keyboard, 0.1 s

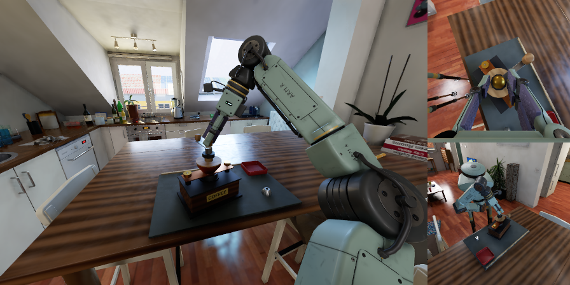R -13 129 422, -48 88 7, 14 0 99, 35. Base. Head 13 19. Camera 352, 0 32 95, 100 0 0

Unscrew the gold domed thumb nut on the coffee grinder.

> a1 s1 e12
